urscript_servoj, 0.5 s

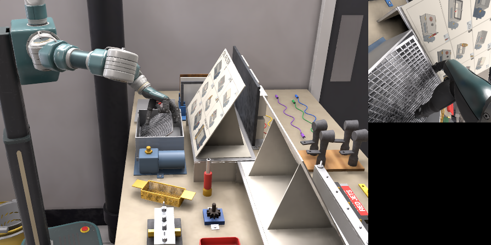R joints 98 54 -123 129 36 -99 90, 445 -269 102, -6 -50 -86, 95 -29 10, 96, tips 15 -12 123, 24 97 126, 7 106 125, -10 41 66, -21 39 60. Torso joints 786. Base. Camera 34 -1658 810, 30 84 -44, 94 -34 1
servoj([1.7018, 0.9409, -2.1414, 2.2454, 0.6257, -1.7234, 1.5734])
rq_move(0)
set_thumb([0.015, -0.012, 0.123])
set_index([0.024, 0.097, 0.126])
set_middle([0.007, 0.106, 0.125])
set_ring([-0.010, 0.041, 0.066])
set_little([-0.021, 0.039, 0.060])
set_torso([0.786])
set_base([0.000, 0.000, 0.0000])

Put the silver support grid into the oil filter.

servoj([1.7261, 0.9559, -2.1249, 2.2629, 0.6442, -1.7329, 1.5467])
set_index([0.023, 0.093, 0.127])
set_middle([0.006, 0.107, 0.125])
set_base([0.000, 0.000, -0.0001])
